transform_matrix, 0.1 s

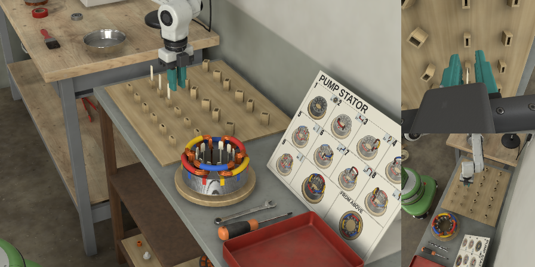R 668 -65 125, 0 0 -100, -100 -5 0, 21. Base. Camera -131 -1470 1007, 44 71 -55, 84 -54 -1
matrix: 0.050 -0.999 -0.001 0.668 -0.999 -0.050 -0.002 -0.065 0.002 0.001 -1.000 0.125; gripper: 0.021
base: 0.000 0.000 0.000

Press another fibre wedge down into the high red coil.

matrix: -0.081 -0.997 -0.002 0.677 -0.997 0.081 -0.002 -0.008 0.002 0.001 -1.000 0.120
